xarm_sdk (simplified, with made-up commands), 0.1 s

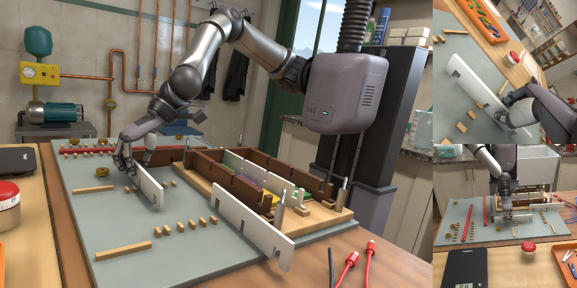R 615 -33 45, 0 0 -100, 100 -3 0, 7, tips 12 32 104, 18 46 106, 4 57 105, -11 49 102. Base. Camera 802 508 261, -55 -80 -25, -83 54 12
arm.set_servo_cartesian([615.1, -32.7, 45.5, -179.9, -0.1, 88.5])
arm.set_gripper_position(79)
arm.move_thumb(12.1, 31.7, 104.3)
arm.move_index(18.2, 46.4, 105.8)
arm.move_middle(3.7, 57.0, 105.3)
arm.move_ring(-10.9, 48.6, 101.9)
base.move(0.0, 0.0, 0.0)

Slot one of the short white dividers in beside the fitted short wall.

arm.set_servo_cartesian([615.0, -32.7, 79.5, -179.9, -0.1, 88.5])
arm.set_gripper_position(0)
arm.move_thumb(11.5, 36.9, 102.7)
arm.move_index(17.8, 42.3, 104.5)
arm.move_middle(3.7, 57.3, 105.3)
arm.move_ring(-10.8, 48.0, 101.6)
base.move(0.0, -0.1, 0.0)
